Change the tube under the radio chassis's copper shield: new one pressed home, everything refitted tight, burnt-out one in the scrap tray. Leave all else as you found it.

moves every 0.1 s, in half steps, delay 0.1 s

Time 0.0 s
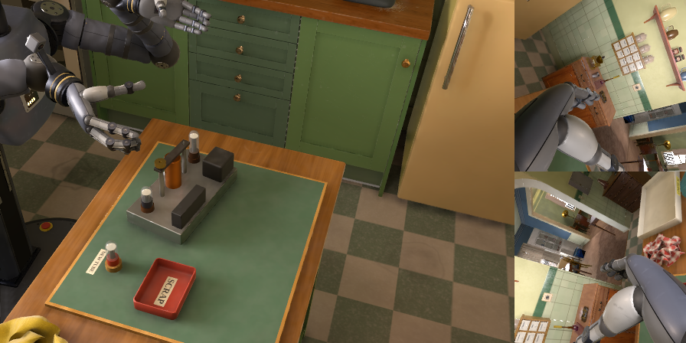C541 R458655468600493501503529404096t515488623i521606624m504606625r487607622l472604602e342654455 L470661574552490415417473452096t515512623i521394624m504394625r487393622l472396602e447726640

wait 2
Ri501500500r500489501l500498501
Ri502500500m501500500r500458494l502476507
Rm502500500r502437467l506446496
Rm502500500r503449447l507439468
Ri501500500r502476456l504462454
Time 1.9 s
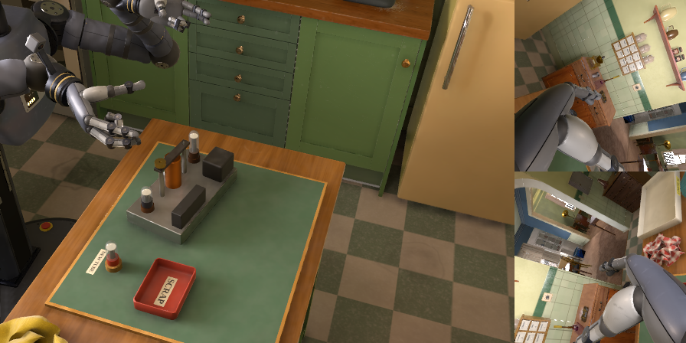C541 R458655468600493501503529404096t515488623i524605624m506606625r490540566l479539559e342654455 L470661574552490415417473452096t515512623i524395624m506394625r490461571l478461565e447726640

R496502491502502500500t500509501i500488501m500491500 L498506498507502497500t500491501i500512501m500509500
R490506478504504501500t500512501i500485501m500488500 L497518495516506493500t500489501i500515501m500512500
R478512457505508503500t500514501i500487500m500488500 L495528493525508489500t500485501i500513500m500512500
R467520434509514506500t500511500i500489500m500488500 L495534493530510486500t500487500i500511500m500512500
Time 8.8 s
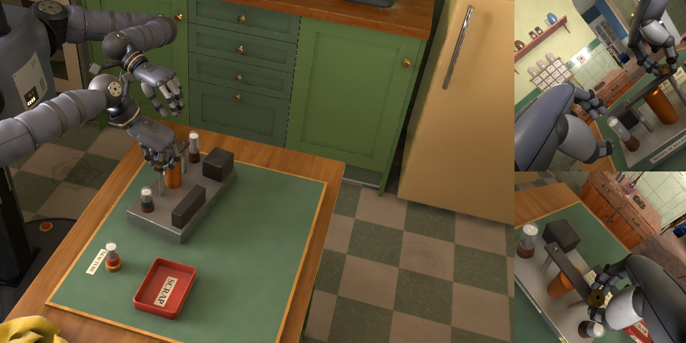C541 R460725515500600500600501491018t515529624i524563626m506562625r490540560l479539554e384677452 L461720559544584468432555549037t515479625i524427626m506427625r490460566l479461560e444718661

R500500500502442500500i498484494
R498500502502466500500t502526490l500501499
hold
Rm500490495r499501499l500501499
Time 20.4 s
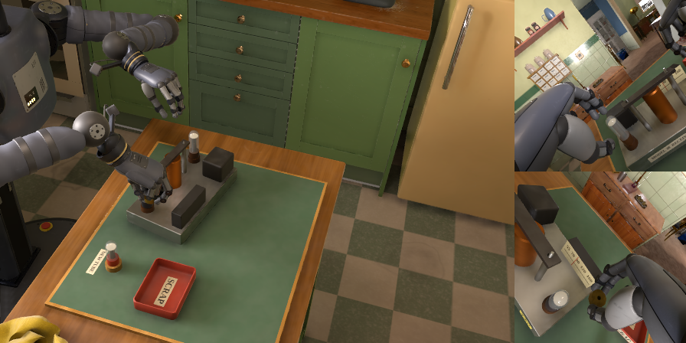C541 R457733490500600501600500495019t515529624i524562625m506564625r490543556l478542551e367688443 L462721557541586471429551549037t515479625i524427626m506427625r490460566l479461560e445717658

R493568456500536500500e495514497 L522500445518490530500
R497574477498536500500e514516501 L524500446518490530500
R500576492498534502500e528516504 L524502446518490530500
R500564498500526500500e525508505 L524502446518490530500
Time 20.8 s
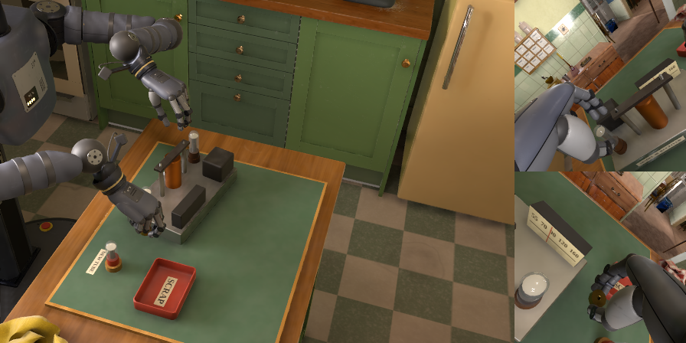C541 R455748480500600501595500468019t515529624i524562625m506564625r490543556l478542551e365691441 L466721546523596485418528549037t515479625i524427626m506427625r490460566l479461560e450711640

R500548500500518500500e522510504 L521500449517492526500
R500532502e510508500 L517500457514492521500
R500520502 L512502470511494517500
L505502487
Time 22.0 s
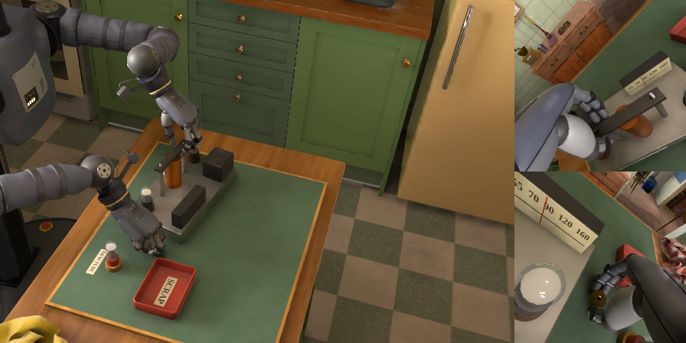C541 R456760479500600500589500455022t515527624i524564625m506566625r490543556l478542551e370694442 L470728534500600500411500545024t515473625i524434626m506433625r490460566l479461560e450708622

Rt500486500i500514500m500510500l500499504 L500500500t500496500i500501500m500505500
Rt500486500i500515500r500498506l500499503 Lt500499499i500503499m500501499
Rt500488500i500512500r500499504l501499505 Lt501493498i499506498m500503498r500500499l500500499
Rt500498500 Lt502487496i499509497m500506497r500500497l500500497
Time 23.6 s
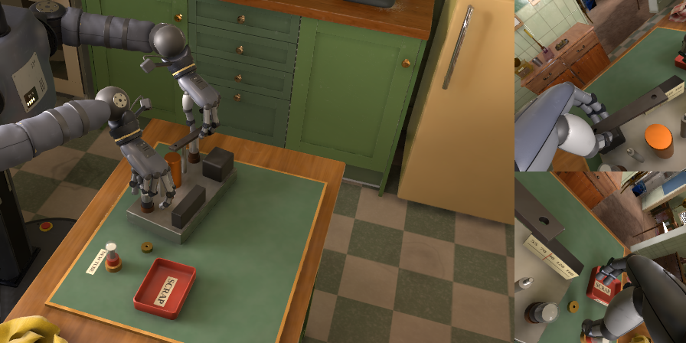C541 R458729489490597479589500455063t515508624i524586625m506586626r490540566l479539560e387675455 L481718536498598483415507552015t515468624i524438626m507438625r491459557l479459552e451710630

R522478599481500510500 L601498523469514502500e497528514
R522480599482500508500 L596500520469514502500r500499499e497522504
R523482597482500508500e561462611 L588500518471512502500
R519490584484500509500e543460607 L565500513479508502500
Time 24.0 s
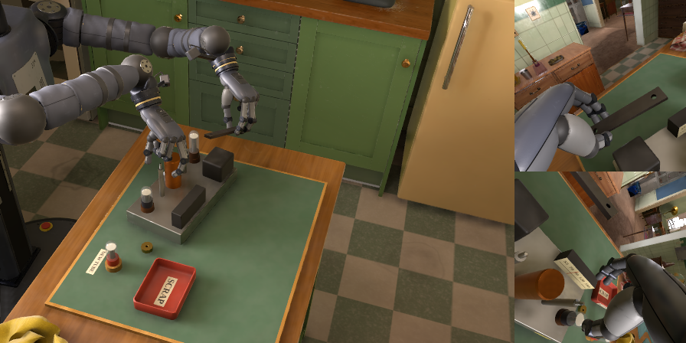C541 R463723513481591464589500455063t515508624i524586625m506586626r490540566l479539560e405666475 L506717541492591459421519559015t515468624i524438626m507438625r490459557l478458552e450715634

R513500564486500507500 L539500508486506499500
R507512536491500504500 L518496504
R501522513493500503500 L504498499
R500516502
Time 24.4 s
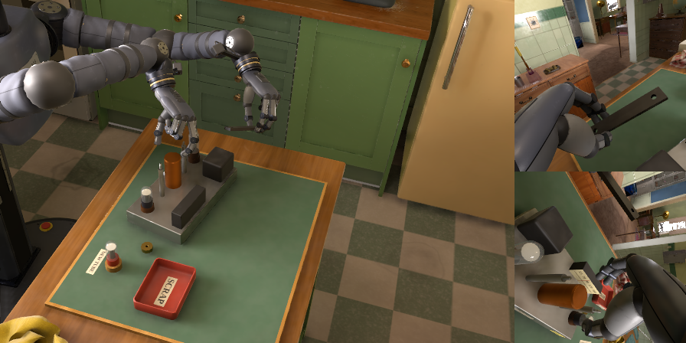C541 R466723527476586454589500455063t515508624i524586625m506586626r490540566l479539560e413661493 L516717544489585449424526560015t515468624i524438626m507438625r490458556l478458551e450716632

R500506500
hold
hold
R500508500t500505500i500496500m500496500
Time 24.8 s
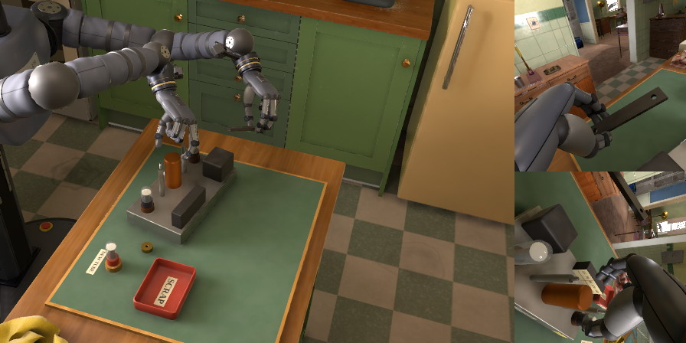C541 R466725527476585453589500455063t515508624i524586625m506586626r490540566l479539560e414662495 L516717543489586449424526560015t515468624i524438626m507438625r490458556l478458551e450716632

R500518498i500495500m500495500
R498530498t500505500i500495500m500495500
R498534500t500505500i500495500m500494500
R498532500t500504500i500495500m500494499
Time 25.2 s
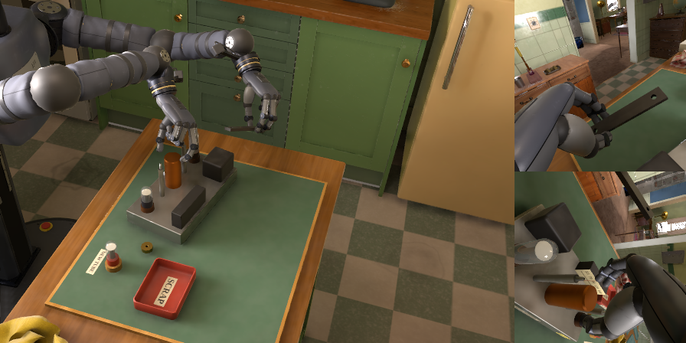C541 R466729527476585453589500455054t515512624i524581625m506581626r490540566l479539560e415664494 L516717543490586449424526560015t515468624i524438626m507438625r490458556l478458551e450716632

R500524500500498500500t500504500i500495500m500494499
R500512500t500504500i500495500m500495500
R498504500t500504500i500495500m500496500
Rt500504500i500495500m500496500
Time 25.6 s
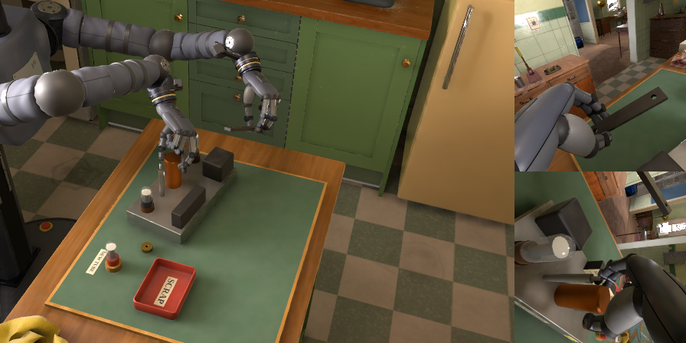C541 R466734527476585453590500455043t515517624i524575625m506574625r490540566l479539560e416666494 L516717543490586449424526560015t515468624i524438626m507438625r490458556l478458551e450716632

Rt500504500i500495500m500495500
Rt500499500i500499500m500495500
Rt500503500i500498500m500499500
R500496500t501510499i500496499m500498499r500501498l500501498
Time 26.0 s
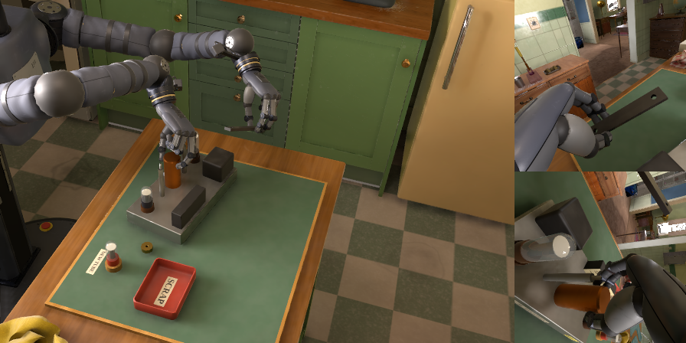C541 R466734527476585453590500456037t515518625i524571626m506570626r490540566l479539560e416666494 L516717543490586449424526560015t515468624i524438626m507438625r490458556l478458551e450716632

R500484500t501516497i499494499m500496498r500500497l501500497
R500468500t501512498i499495499m500496498l501501497
R500446500t500512498i499493499m500494498r500500497l501501497
R500428500i499492498r500500497e476454509
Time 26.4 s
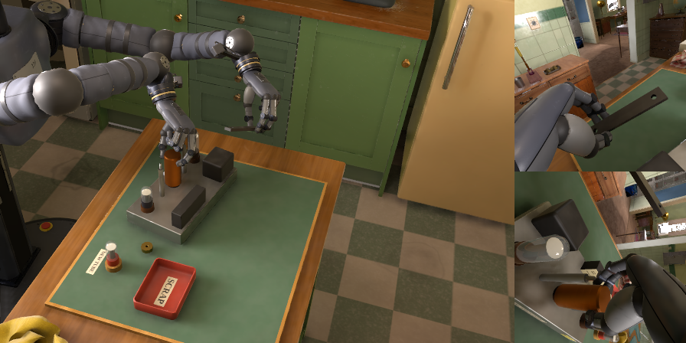C541 R466731527476585453590500455035t515521624i524572626m506571625r490540563l479539557e415665494 L516717543489586449424526560015t515468624i524438626m507438625r490458556l478458551e450716632

R498420500l500500498e468442516
R498420502r500500497l500500498e471452512
R492436500e476468505
R482456498t501512498r500501497l500501498e475468503
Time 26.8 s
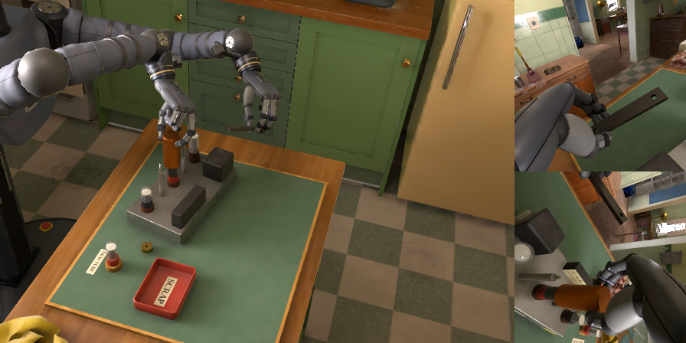C541 R466715527476585453590500455035t515520625i524571625m506570625r490540560l479540554e409655496 L516717543490586449424526560015t515468624i524438626m507438625r490458556l478458551e450716632

R458488493e468466495
R434516492e469474481
R417534489r500501499l500501498e473488472
R415546488t501514497m500494498
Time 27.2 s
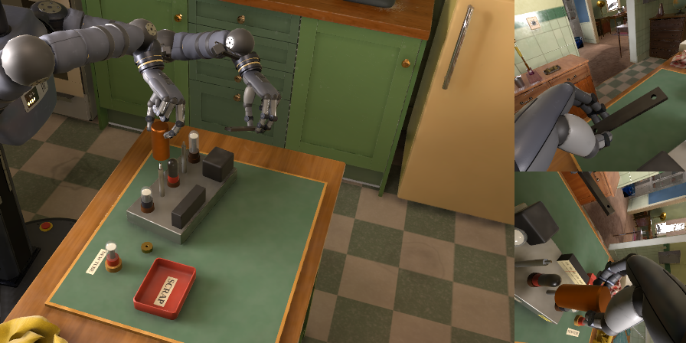C541 R458711526477585453590500456035t515520625i524571625m506570625r490541557l478541552e403649494 L516717543489586449424526560015t515468624i524438626m507438625r490458556l478458551e450716632

R430564492t501515497i499492499m500493498
R450582494t501517496i499491498m500492498r499501499
R474594499t501514497i499492498m500493498
R492592500t501512498m500494499r499501499
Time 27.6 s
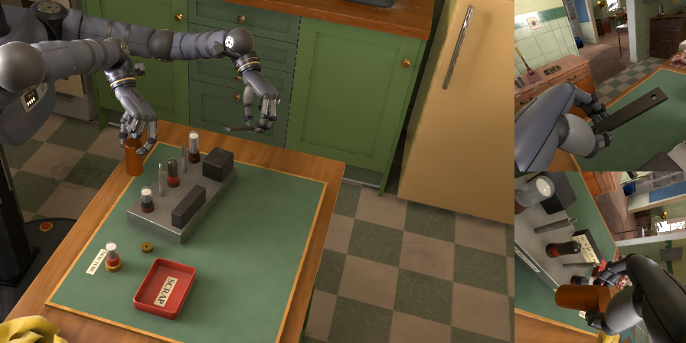C541 R443724524477585453590500456034t515521624i524571626m506570625r490542557l478542551e402650489 L516717543490586449424526560015t515468624i524438626m507438625r490458556l478458551e450716632

R500576502i499493499
R500556500
R498536500t501515497i499492499m500494498r500501500e514512509
R498524500t501512498i500493499m500495498
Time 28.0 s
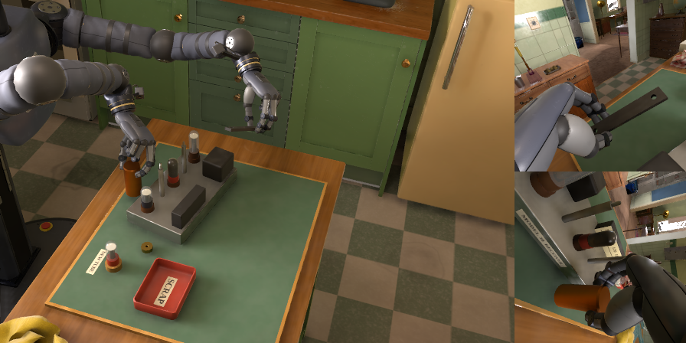C541 R442741524476585453590500455035t515520624i524571626m506570626r489543556l478542551e409658491 L516717543490586450424526560015t515468624i524438626m507438625r490458556l478458551e450716632

hold
hold
R500500500
hold
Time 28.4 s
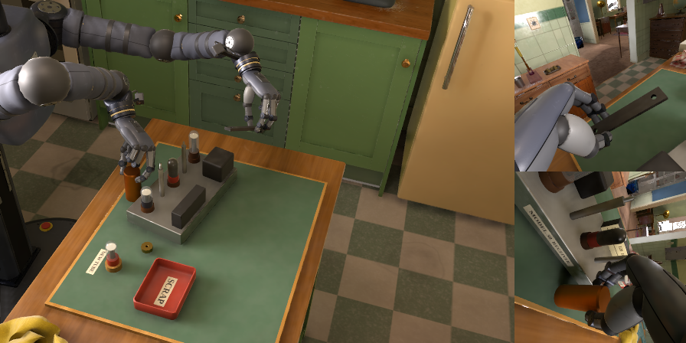C541 R441744524476585453590500455035t515520624i524571626m506570625r490543556l478542551e411659492 L516717543490586449424526560015t515468624i524438626m507438625r490458556l478458551e450716632

Rt501509499i499495499m500496499
Rt500503500i500498500m500499500
Rt500499500i500501500m500501500
Rt500498500i500502500m500502500
Rt500497500i500504500m500503500
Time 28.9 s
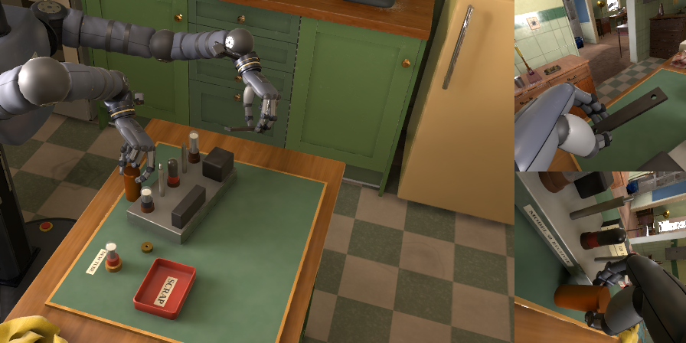C541 R441744524476585453590500455037t515519625i524571626m506571626r490543556l478542551e411659492 L516717543490586449424526560015t515468624i524438626m507438625r490458556l478458551e450716632

Rt500496500i500505500m500504500
Rt500493500i500509500m500509500r500498503l500498504
Rt500495500r500499503l500499503
Rr500498507l501498506
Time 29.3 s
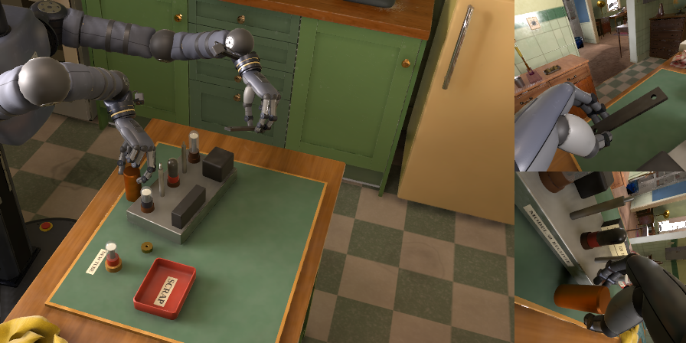C541 R441744524476585453590500455047t515515625i524577626m506576626r490543557l478541551e411659492 L516717543490586449424526560015t515468624i524438626m507438625r490458556l478458551e450716632

Rr500500504
R500496500r500500504l500500503
R500484500t500501500r500500502l500500502
R500466500500498500500i499500500r500500502
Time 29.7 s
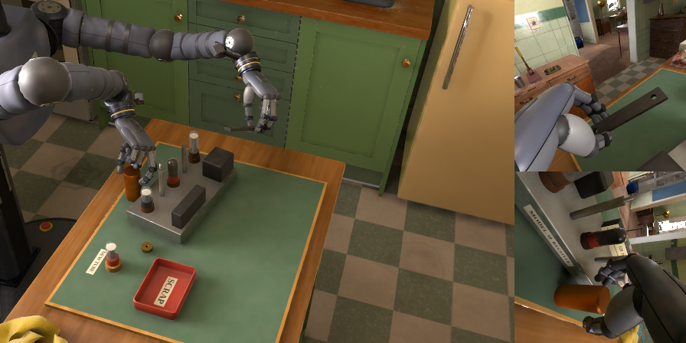C541 R441744524476585453590500455055t515512625i524582626m506581626r490541562l479539557e411659492 L516717543490586449424526560015t515468624i524438626m507438625r490458556l478458551e450716632

R498444500507492497500l501499502
R498426500515488495500r500499501
R499422496524482495500r500499501
R503430495527478495500
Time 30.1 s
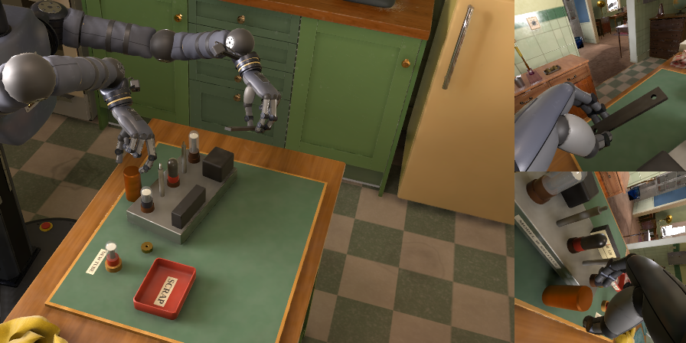C541 R442735524479587455591501459054t515512625i524582626m506581626r490541565l478539559e404654486 L516717543489586449424526560015t515468624i524438626m507438625r490458556l478458551e450716632

R517448497528476494500
R535470501528476494500r500500501
R553496503528476494500
R565514501528474494500e491544455
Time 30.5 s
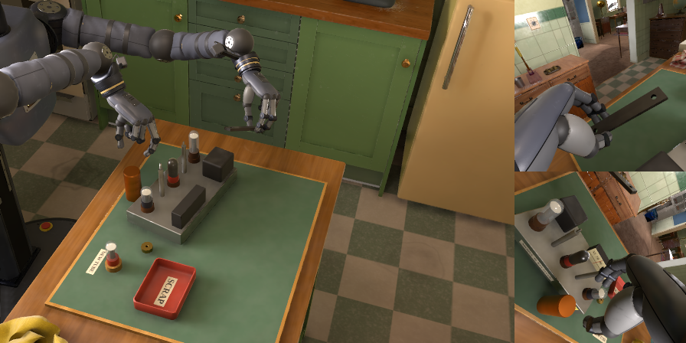C541 R445722524490596473597503477054t515512625i523582626m506581626r490540566l479539559e392655471 L516717543490586449424526560015t515468624i524438626m507438625r490458556l478458551e450716632

R569524502528474494500
R569526502528478494500
R557522502524482495500
R540516502517486495500
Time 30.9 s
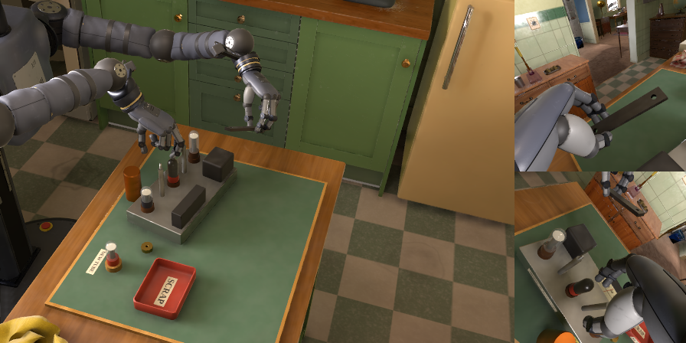C541 R460726525498600492600502496054t515512625i523582626m506581626r490540566l479539559e392665463 L516717543490586450424526560015t515468624i524438626m507438625r490458556l478458551e450716632

R522510503
R506504501502498498500
hold
hold
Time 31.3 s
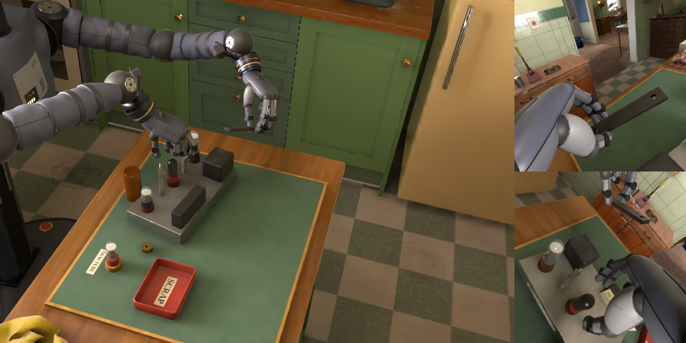C541 R466728526500600500600500502054t515512625i523582626m506581626r490540566l479539559e393670461 L516717543490586450424526560015t515468624i524438626m507438625r490458556l478458551e450716632

R500508500t500504500i500497500m500495500
R500520500t500505500i500496500
R500530502i500495500m500494500
R500532502t500504500i500494500m500494500
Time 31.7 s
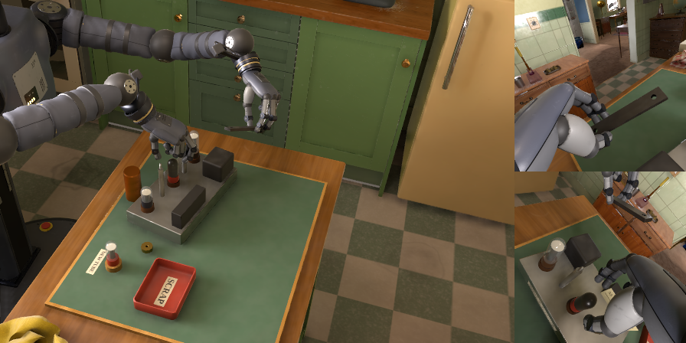C541 R466730526500600500600500503048t515515625i523580626m506578626r490540566l479539559e393671461 L516717543490586449424526560015t515468624i524438626m507438625r490458556l478458551e450716632

R500528500t500505500i500494500m500494500
R500522500i500493500m500494500
R500512500t500505500i500493500m500494500
Rt500505500i500493500m500494500
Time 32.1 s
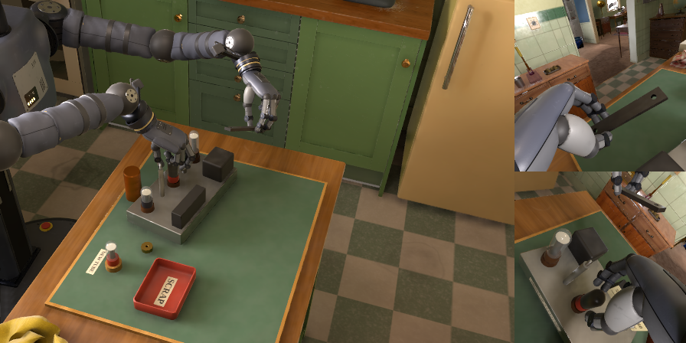C541 R466736526500600500600500502036t515520625i523572626m506571626r490540566l479539559e394673460 L516717543490586450424526560015t515468624i524438626m507438625r490458556l478458551e450716632

Rt500506500i500493500m500494500
Rt500506499i500493499m500494499
Rt500506499i500493499m500497499
Rt500505499i500498499m500500499
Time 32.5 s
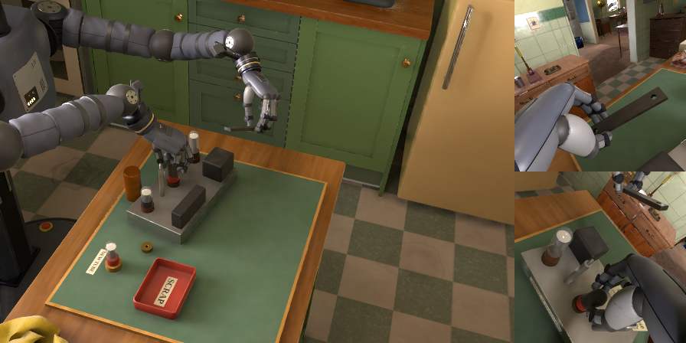C541 R466737526500600500600500502023t515526625i524565626m506564626r490540566l479539559e395674460 L516717543490586449424526560015t515468624i524438626m507438625r490458556l478458551e450716632

R498498502t501507498i499495498m500496498r500500499
R498490502t502519494i498489496m500490496r500500497l500501498
R500482500t503526491i498484495m499486494l501500497
R500472500t503527489i498483494m499485493r500500497l501500497e491482502
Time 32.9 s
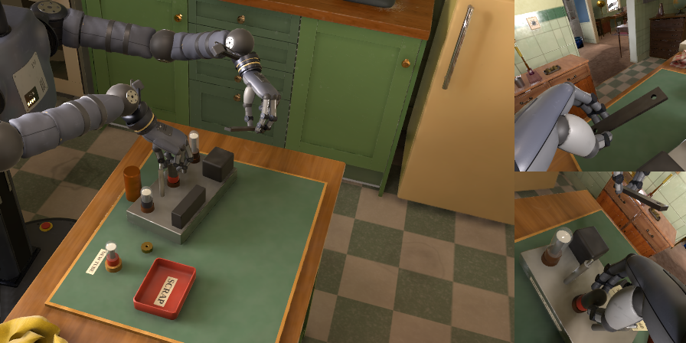C541 R466736526500600500600500502019t515529624i524564625m506563625r490541564l479539558e395674460 L516717543489586450424526560015t515468624i524438626m507438625r490458556l478458551e450716632

R498470502t503529489i497483494m499485494r500500497l501501497
R498466502m500486494r500500497l501500498
R500458500496500499500r500500497l500500498
R502434500492498498500r500500497l500500498
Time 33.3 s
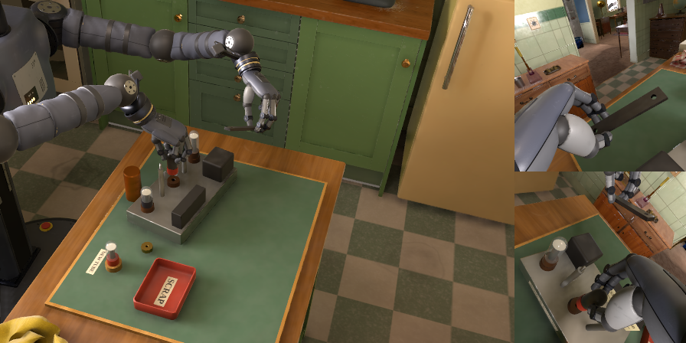C541 R466730526500600500600500503018t515529624i524563625m505562625r490540561l479540555e393670461 L516717543490586449424526560015t515468624i524438626m507438625r490458556l478458551e450716632

R500416500488498500500
R499418485484498499500m500487494r500501497l500501498
R501436464482496498500
R505472436482496498500e474492486
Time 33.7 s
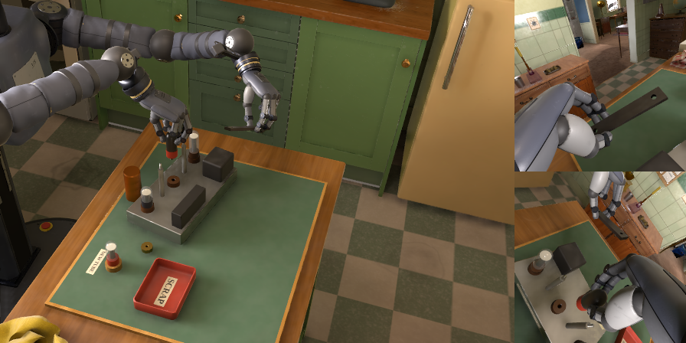C541 R466715525501600491600499504018t515529624i524563625m506562625r490540558l479540553e391664463 L516717543490586449424526560015t515468624i524438626m507438625r490458556l478458551e450716632

R508508414484498501500r500501499l500501499e471510474
R509530406486498499500e470526465
R510538404486498499500e471532463
R508540404484498499500t503529488r499501499
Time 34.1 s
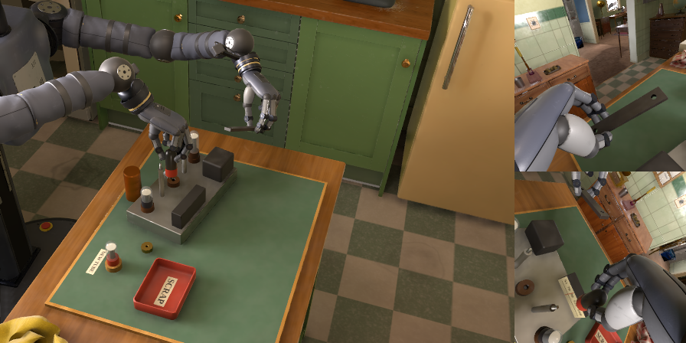C541 R468715505502598478600499506018t515529624i524563625m506562625r490542557l478541551e385665458 L516717543489586450424526560015t515468624i524438626m507438625r490458556l478458551e450716632

R507540406484498499500 Lt503483495m499506498r500499499l500500499
R507540406484498499500
R508540404486498499500
R510540404486498499500
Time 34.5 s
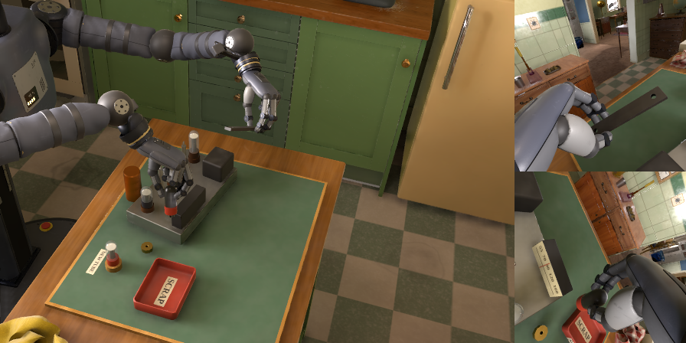C541 R470723484503594467600499508018t515530624i524563625m506562625r489542556l478541551e379673451 L516717543490586449424526560015t515468624i524438626m506437625r490457555l478458551e450716632

R509540406484496499500e475526481
R507540406484496499500e475524483
R507536406486498497500e479524485
R507536409486498499500
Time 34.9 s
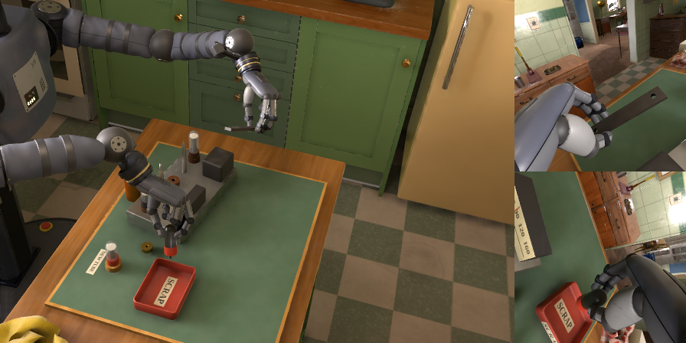C541 R472732463505590457599500511018t515530624i524563625m506562625r489542556l478541551e374679447 L516717543490586449424526560015t515468624i524438626m506437625r490457555l478458551e450716632

R506534420486498499500
R504526440490498498500
R502516460494500499500
R502506480496500499500
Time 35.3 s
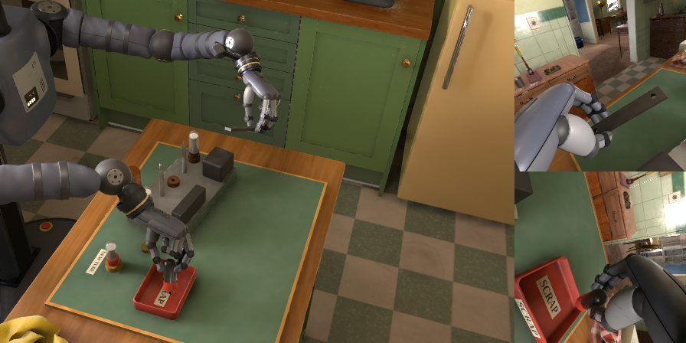C541 R473738448506587450599500512018t515530624i524563625m506562625r489542556l478541551e371684444 L516717543490586450424526560015t515468624i524438626m506437625r490457555l478458551e450716632

hold
hold
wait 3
R500498502
hold
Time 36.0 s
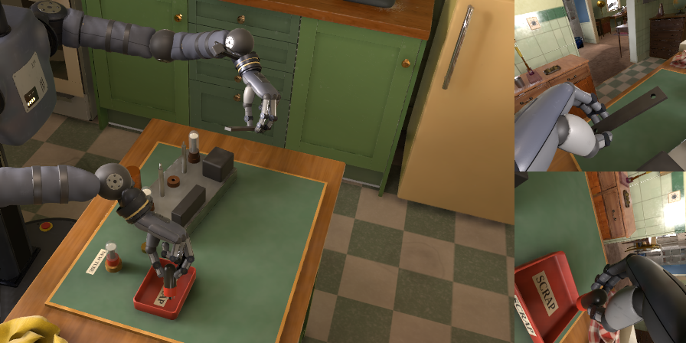C541 R473739445506586449599500512018t515530624i524563625m506562625r489542556l478541551e370685444 L516717543490586450424526560015t515468624i524438626m506437625r490457555l478458551e450716632

hold
hold
R498512502t501521493i498487496m500490496
R498528502t500516495i498490497m500493497
R498540500t500512497i498492498m500495498
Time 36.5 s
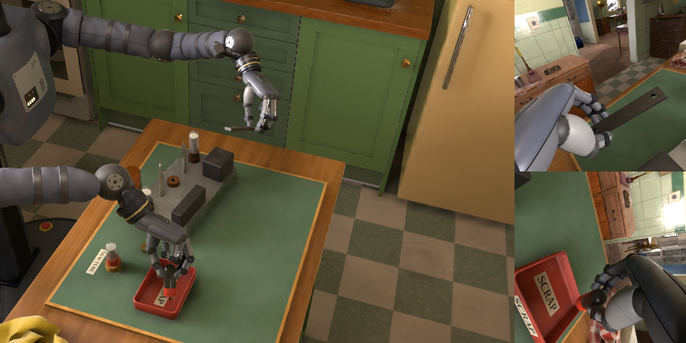C541 R473740445506586449599500512018t515530624i524563626m506562625r489542556l478541551e370685444 L516717543490586449424526560015t515468624i524438626m506437625r490457555l478458551e450716632

R498542500t500509498i498493498m500496499
R497538505t500507498i499494498m500497499
R496530511t501507498i499495498
R497522516t501506499i499496499m500498499r500500501
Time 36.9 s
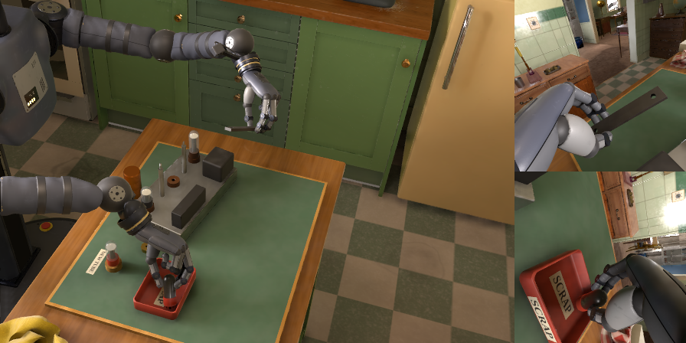C541 R473749446506586449599500512020t514528624i524563626m506563625r489542556l478541551e371688444 L516717543490586450424526560015t515468624i524438626m506437625r490457555l478458551e450716632

R498516520t501505499l501500501
R498516520m500499500r500500502l501500502
R498518520t501505499i500497499l501499502
R496518518r500499502
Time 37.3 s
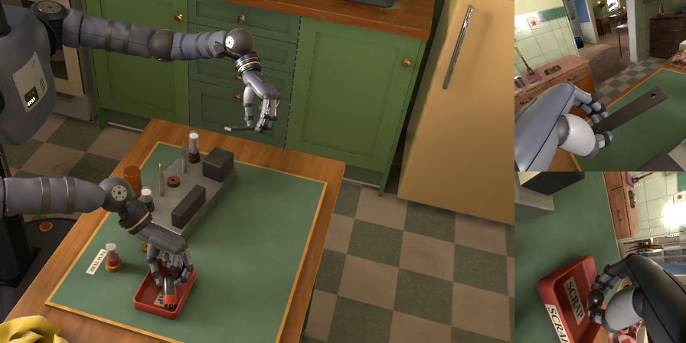C541 R472752450506586449599500512021t514527624i523563626m506563625r490542557l479541552e373689444 L516717543490586449424526560015t515468624i524438626m506437625r490457555l478458551e450716632

R497518516m500499500r500499502l500499502e509496504
R498520512t501505499e509498504
R500518510 Lt502484495
R499512506r500500501
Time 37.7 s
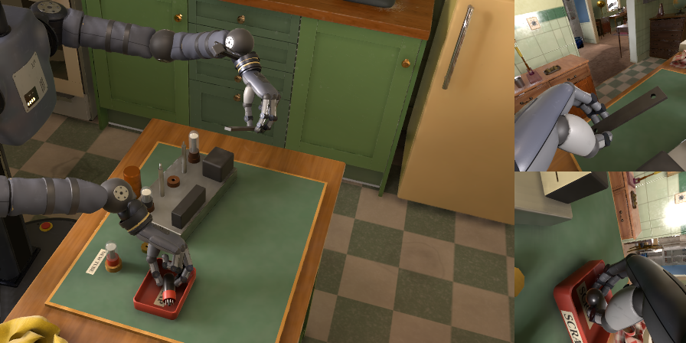C541 R472757453506586449599500512022t515526624i524563626m506563626r490541560l478540555e375689445 L516717543490586449424526560015t515468624i524438626m506437625r490457555l478458551e450716632

R500504502
Rt501505499
hold
Rt501504500i499498500
Rt500501500i500499500m500499500
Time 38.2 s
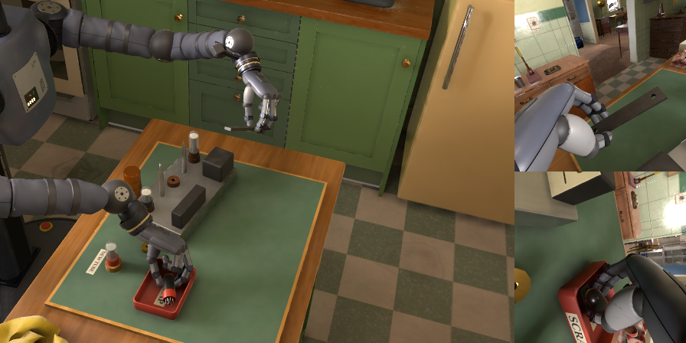C541 R472758454506586449599500512022t515526624i524563626m506563626r490541561l478540555e375689445 L516717543490586449424526560015t515468624i524438626m506437625r490457555l478458551e450716632

R500500500t500499500i500501500m500501500
R500498500t500498500i500503500m500503500
Rt500497500i500504500m500504500
R500496500t500496500i500505500m500505500
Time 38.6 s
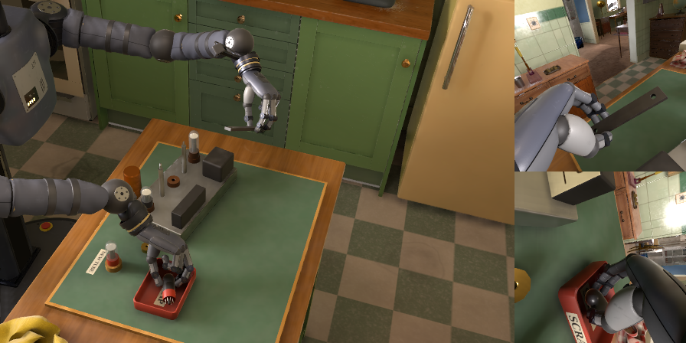C541 R472758454506586449599500512025t515524625i524564626m506565626r490541561l478540555e375689445 L516717543490586449424526560015t515468624i524438626m506437625r490457555l478458551e450716632

R500492500t500490500i500513500m500512500r500500502l500500502
R500482500t500493500i500511500l501499503
R500470500502504498500r500500502
R500456500507514497500r500500502l501499503
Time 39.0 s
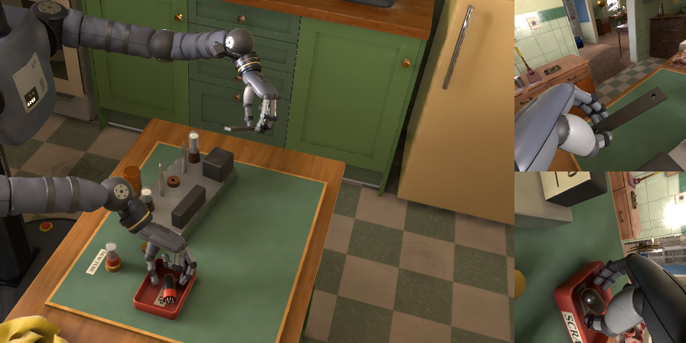C541 R472756454506586449599500512044t514516625i524576626m506575626r490541562l478540556e375689445 L516717543490586449424526560015t515468624i524438626m506437625r490457555l478458551e450716632

R500448500509524494500r500500502
R496448501512530492500r500500502
R489454504514532493500
R478464508514532493500r500499501
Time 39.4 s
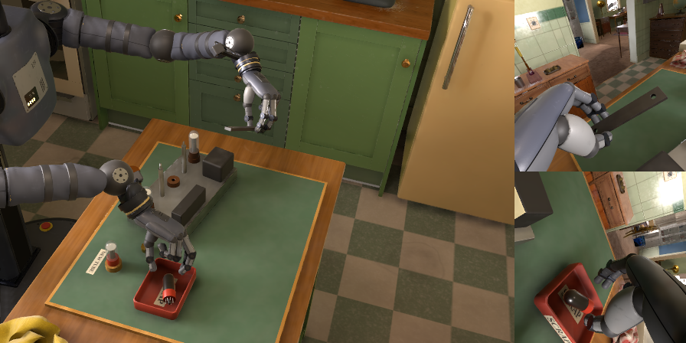C541 R471746454502589454600496496048t514515625i524578626m506578626r490541565l479539559e374686445 L516717543490586449424526560015t515468624i524438626m506437625r490457555l478458551e450716632

R467472512514532493500
R458478516514532493500r500499501
R454482517513534495500
R453484519513532495500
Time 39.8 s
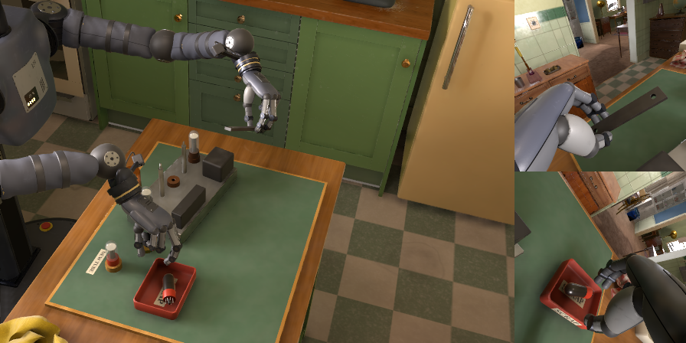C541 R463739457497594465595491469048t514515625i524578626m506578626r490540566l479539559e371685444 L516717543489586449424526560015t515468624i524438626m506437625r490457555l478458551e450716632

R453486519516532493500e480494496
R452486517516532493500
R452486517513532495500
R451486518513532495500
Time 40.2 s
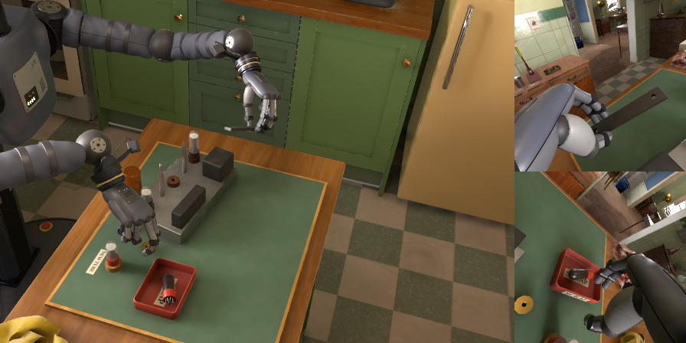C541 R454736461495597476585491449048t514515625i524578626m506578626r490540566l479539559e366685443 L516717543489586449424526560015t515468624i524438626m506437625r490457555l478458551e450715632

R451484518514532493500
R451486518514532493500
R454488517513532495500
R458494516515532495500
